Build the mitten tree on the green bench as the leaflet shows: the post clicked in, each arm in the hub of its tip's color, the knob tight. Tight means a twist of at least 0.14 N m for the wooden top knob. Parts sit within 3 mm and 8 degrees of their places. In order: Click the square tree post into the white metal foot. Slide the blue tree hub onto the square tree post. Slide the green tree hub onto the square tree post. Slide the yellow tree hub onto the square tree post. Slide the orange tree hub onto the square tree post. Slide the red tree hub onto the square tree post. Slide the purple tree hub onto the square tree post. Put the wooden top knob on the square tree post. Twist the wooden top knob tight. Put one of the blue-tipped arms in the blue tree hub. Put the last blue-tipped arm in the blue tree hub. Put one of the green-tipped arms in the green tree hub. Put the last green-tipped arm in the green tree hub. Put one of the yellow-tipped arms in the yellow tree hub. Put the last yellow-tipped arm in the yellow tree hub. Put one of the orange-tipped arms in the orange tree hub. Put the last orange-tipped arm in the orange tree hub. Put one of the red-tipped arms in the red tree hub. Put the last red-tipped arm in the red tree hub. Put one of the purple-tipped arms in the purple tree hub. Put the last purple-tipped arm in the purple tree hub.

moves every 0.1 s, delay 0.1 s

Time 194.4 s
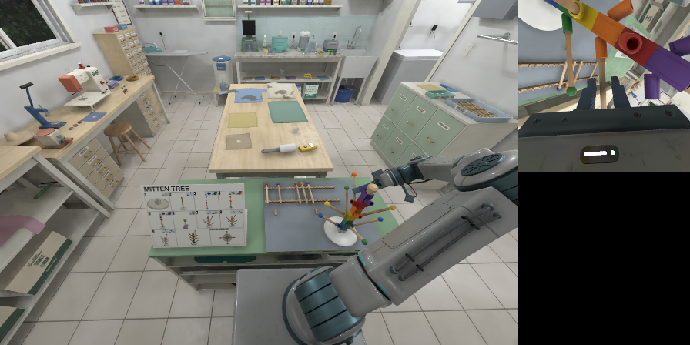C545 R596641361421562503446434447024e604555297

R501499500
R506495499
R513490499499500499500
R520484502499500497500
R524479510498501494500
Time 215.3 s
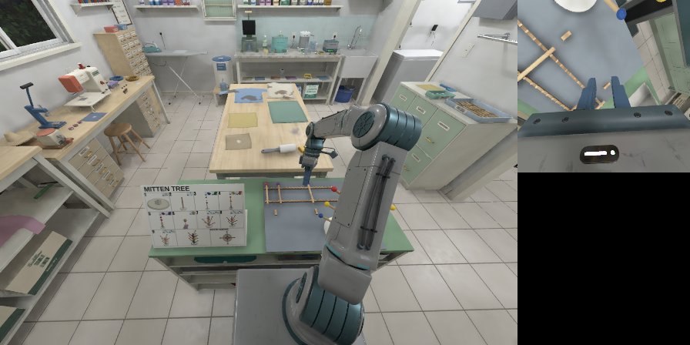C545 R546653379490589455444457429024e560553334

R452537519498527483500
R453537520499528482500
R455538521500529481500
R457538521501529481500
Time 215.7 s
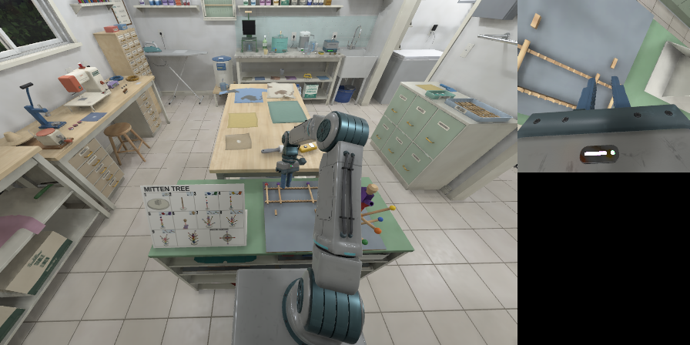C545 R529667386494589455415471455024e548561344

R463535520502526482500
R470531517502521485500
R482523511502514491500
R491515506501508495500
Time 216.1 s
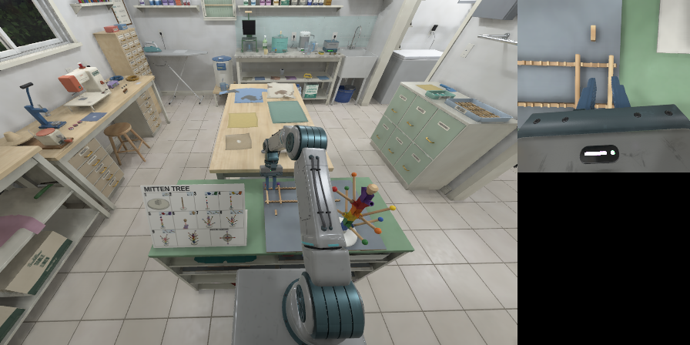C545 R511683394501590457400497493024e530577353

R497506503
hold
R500500500
hold
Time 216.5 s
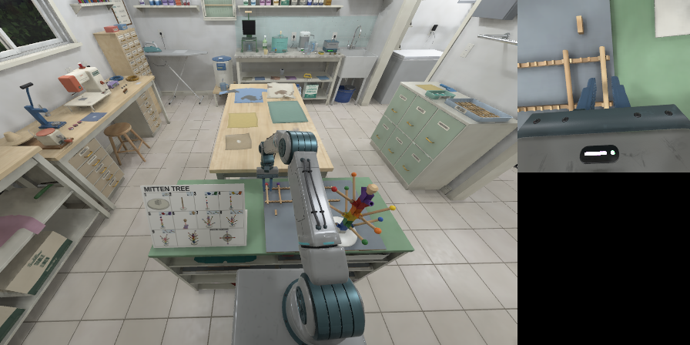C545 R510686396501590457400500497024e528579354

hold
R500501500
R500506499
R501513499
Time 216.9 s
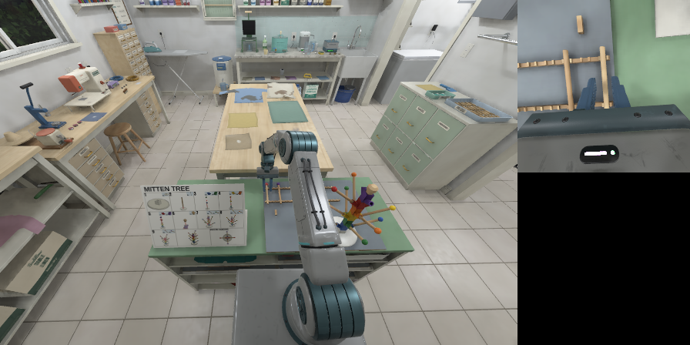C545 R510687395501591458400500497024e528579354

R501518499
R500519499
R500515499
R500509500501501500476
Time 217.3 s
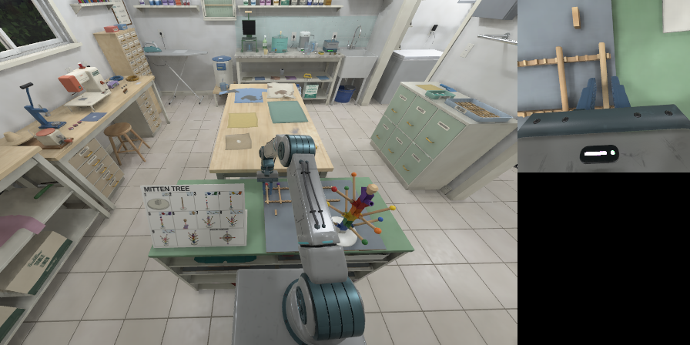C545 R510694395501590457400500497024e528584355

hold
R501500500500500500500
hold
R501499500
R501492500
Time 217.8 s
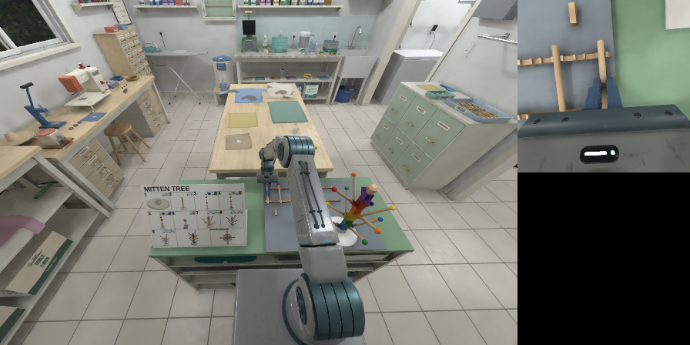C545 R510695395501591458400500498009e528584356

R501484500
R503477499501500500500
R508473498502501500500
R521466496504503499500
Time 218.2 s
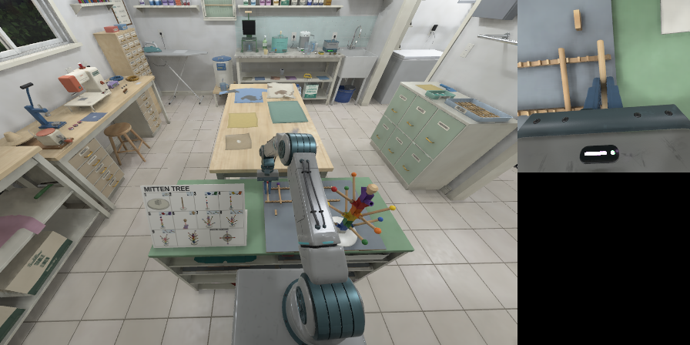C545 R511689395501591458400500498009e529580354

R534460493507504499500
R543456491509505499500e527449471
R548456489510506499500
R550457489511507499500
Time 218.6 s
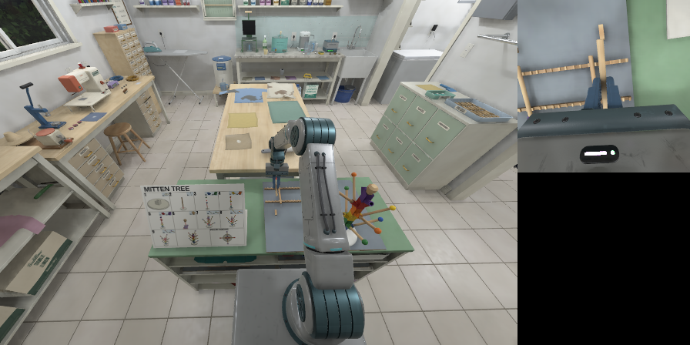C545 R523673393500595467400501503009e536562345

R551458489512507500500
R551458489512507500500
R552458490512507501500
R551459490512508501500
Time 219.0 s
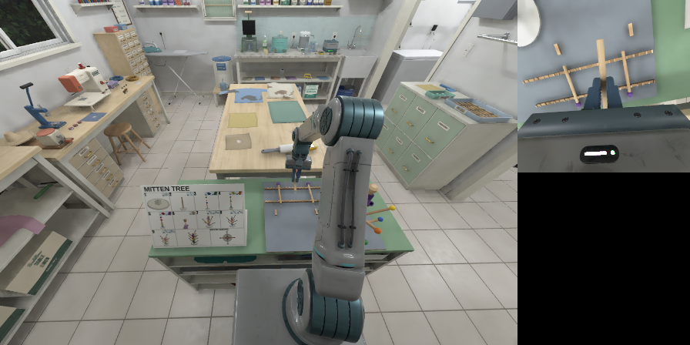C545 R547653388498599487401500515009e548539323

R551459489512508501500
R551458489513508502500
R551457490513509503500
R551457489514509504500
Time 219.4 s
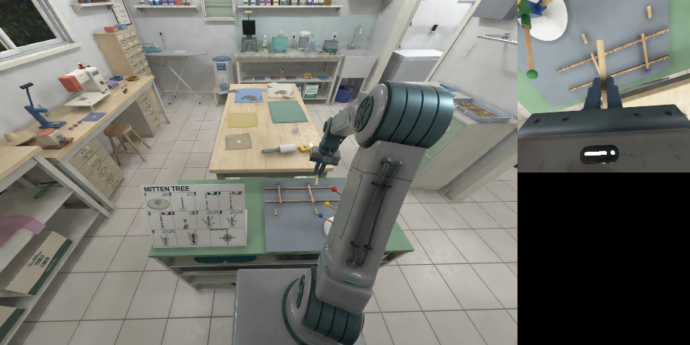C545 R567638384495600504403494525009e553531310

R550457489515509505500
R550457488517511506500
R550458486518512508500
R550464480521513509500
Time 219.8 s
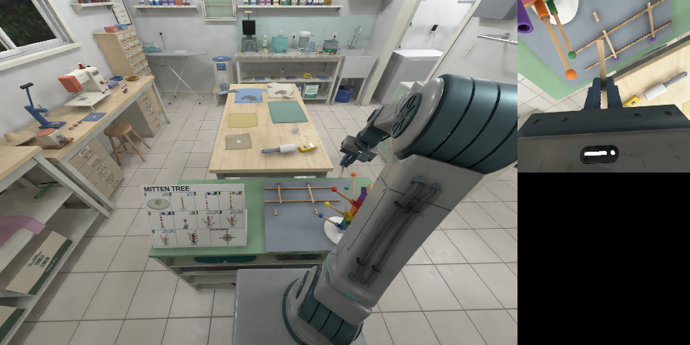C545 R591617379490595530410478537009e557524290

R549472474525514511500
R545489464527514512500
R540505457527513512500
R532519454525512510500
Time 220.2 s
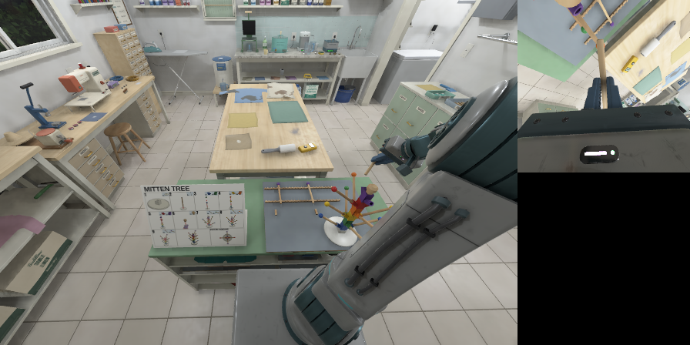C545 R609608368485579559422454542009e558523281

R525527454523511509500
R516531459519509507500
R509530467515506505500
R502523479509503503500
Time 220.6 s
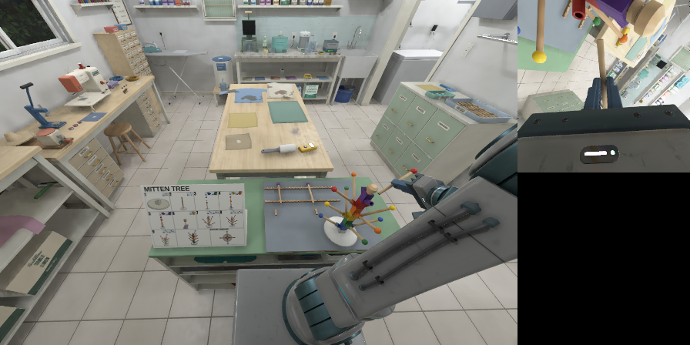C545 R620618349488553584436431534009e569525276

R497515490504502502500
hold
R498502500
hold
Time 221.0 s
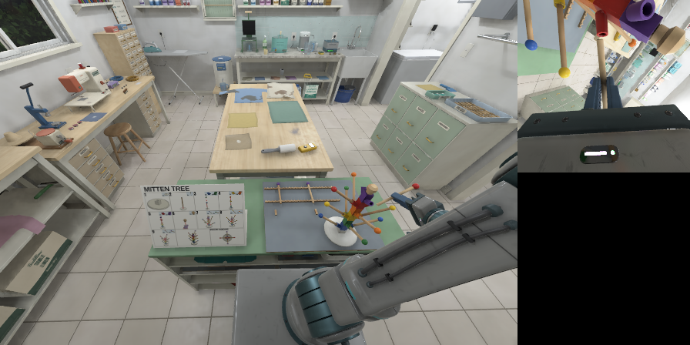C545 R620625343490545589440426531009e576528276

R500500500
R500500500501499500500
R500499500506499499500
R501498501513499498500
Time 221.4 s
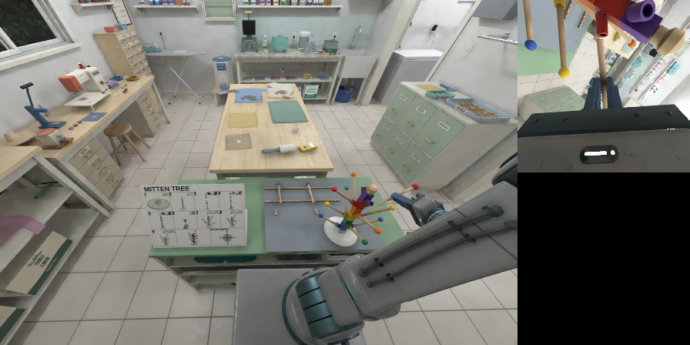C545 R620625343489542590439425528009e577529276

R500498501520498497500
R500497501523498496500
R500498501520499497500
R499500500514500499500
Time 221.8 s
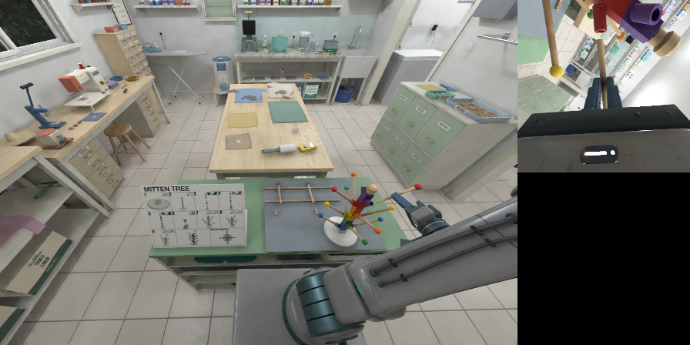C545 R619624344488515598436424504009e590536275

R498501500507500500500
hold
hold
R499500500500500500500
R498500500
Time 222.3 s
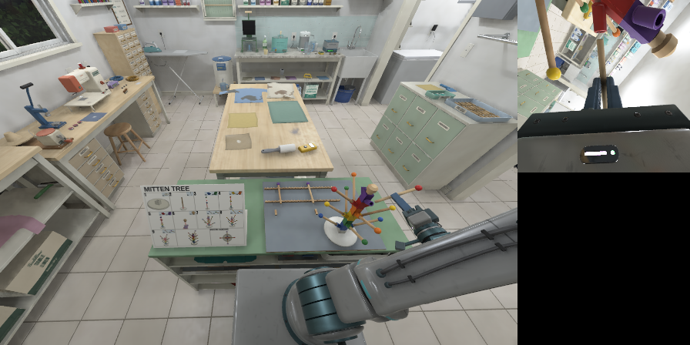C545 R619624344488509599436424500009e593538274

R496501499
R494502499501500501500
R495503500
R496503500500500500500
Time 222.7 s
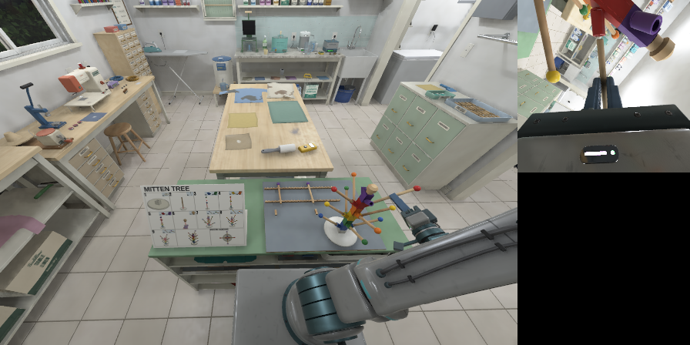C545 R618625343488509599436423499009e593538274

R496503500
R496503500
R495504501
R495504501
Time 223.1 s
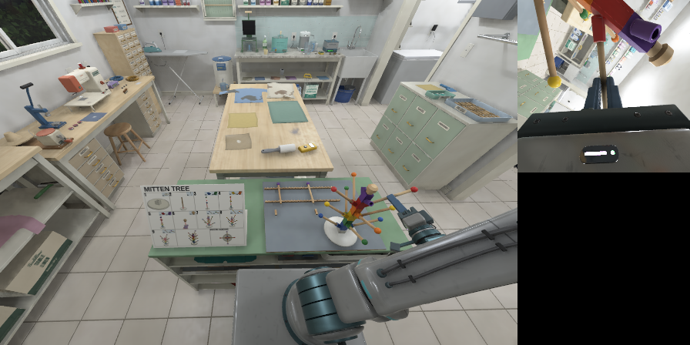C545 R616626344489508599436423499009e594539275

R495504500
R495503500e503502497
R496503501
R496504500
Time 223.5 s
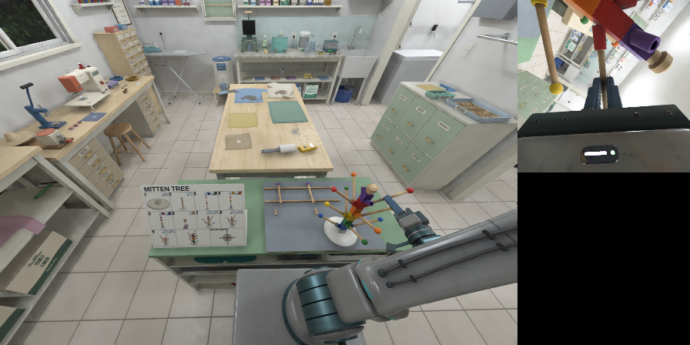C545 R614628344488509599436423499009e595539274

R495504501
R495504501
R495503501
R497502500
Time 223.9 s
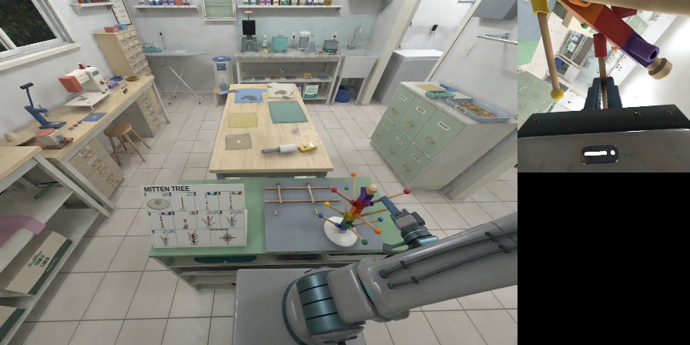C545 R612629344488509599436423499009e596540275

hold
hold
R499501500500499500515
hold
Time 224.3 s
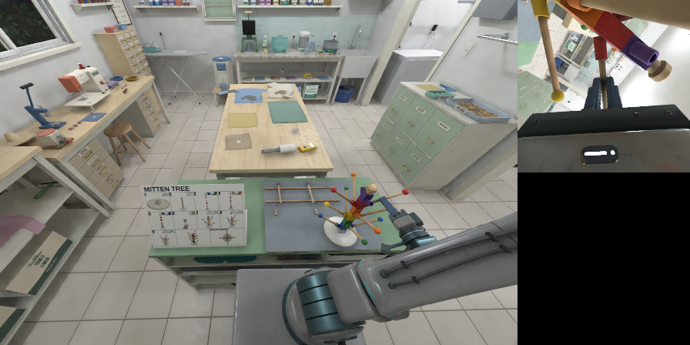C545 R612630344489508599436423499009e596540275

hold
hold
hold
R501499493
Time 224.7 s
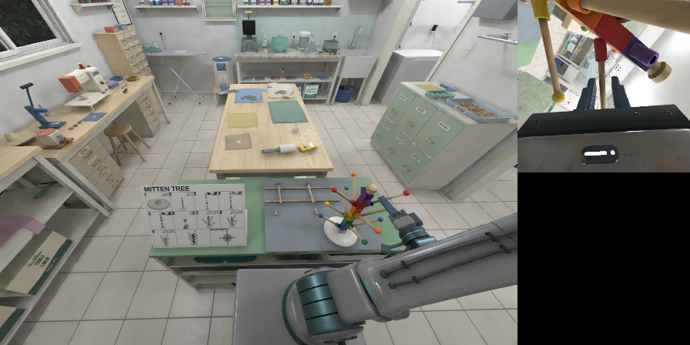C545 R612630344488508599436423498024e597541275

R501498485499500500500
R501494480498500499500
R501489479495499498500
R498476484487495494500
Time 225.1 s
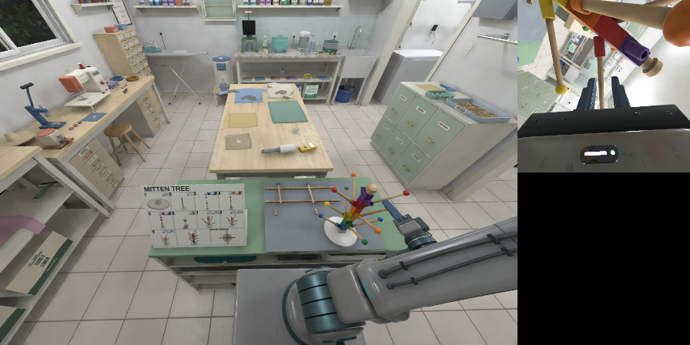C545 R612628338488510599435424500024e595539272

R493463493478491490500
R485455507471486487500
R481454518467483485500
R477464530467480485500
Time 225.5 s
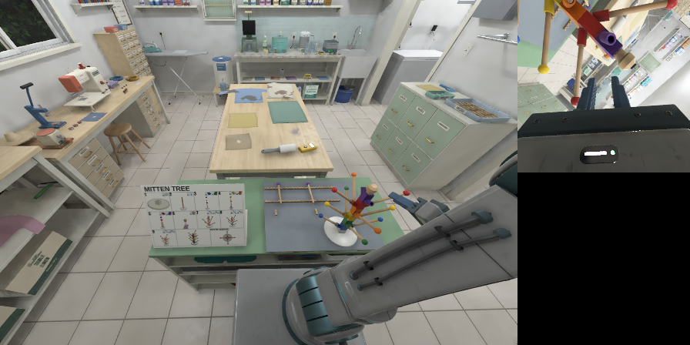C545 R607611338476551582421440514024e559522271

R473477539468480486500
R470494545471481488500
R469509547475482489500
R470523546478484491500
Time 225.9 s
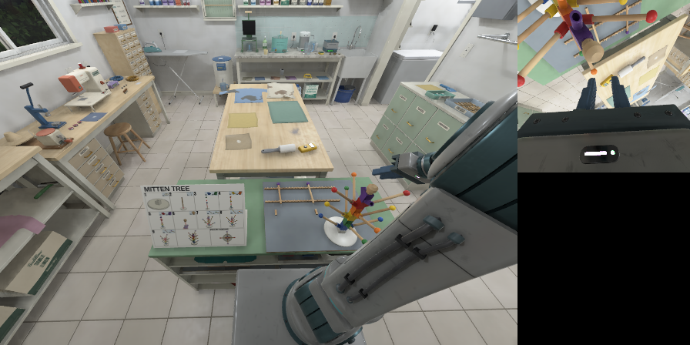C545 R596605353470581550409460511024e551520274

R473531544480487492500
R476539541481490492500
R477544537482491493500
R480549533483493493500
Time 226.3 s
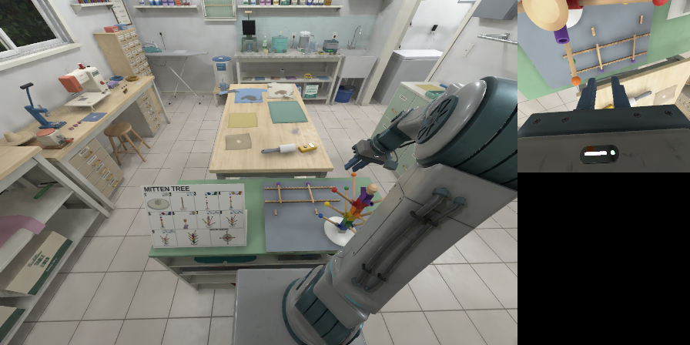C545 R585620371474595518404473503024e560525289

R483552530484494493500e516529555
R486554527484495493500
R488556524484496493500
R488558522485497493500
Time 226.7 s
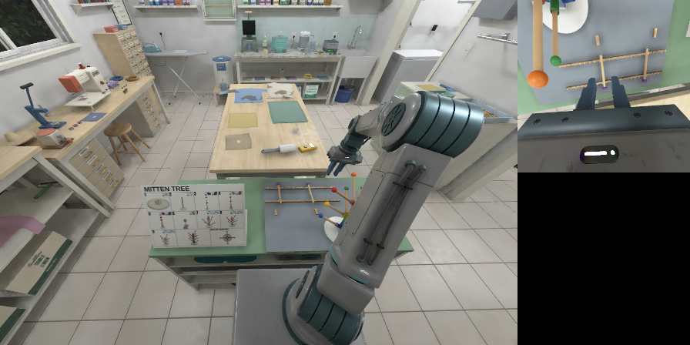C545 R578642384483598492401483499024e566537313

R489558521486497493500
R491558519486498493500
R492558518487498492500
R493554515488499493500
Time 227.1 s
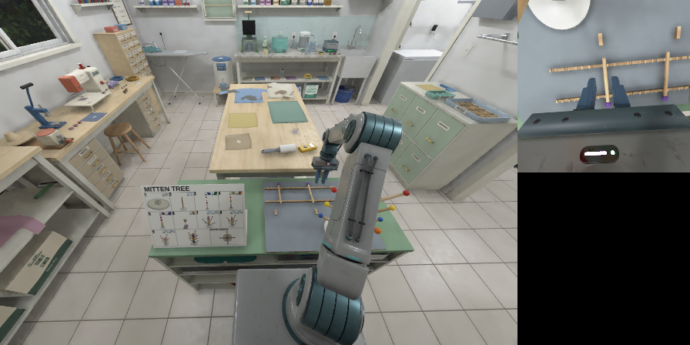C545 R573670393495595468400494498024e563563341

R494547512490499494500
R497534508494499496500
R498521504497500498500
R499509501499500499500
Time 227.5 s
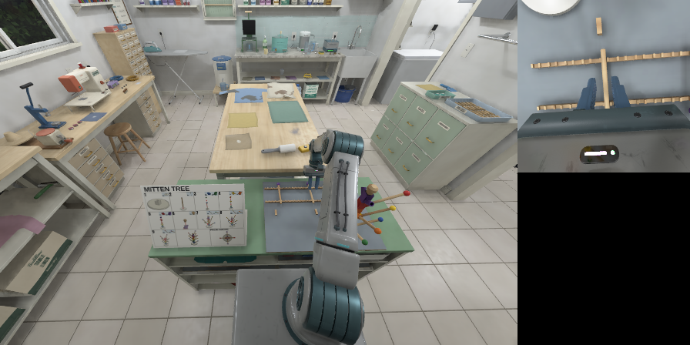C545 R571685397501591458400500498024e560580351

hold
hold
hold
hold
R500507500
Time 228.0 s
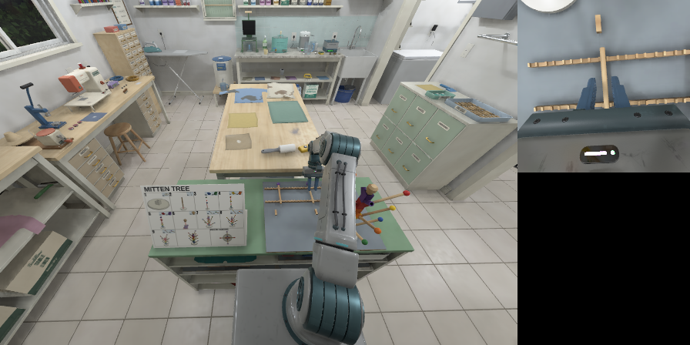C545 R571686397501591458400500497024e559581352

R500514500
R500520500
R501521500
R500516500
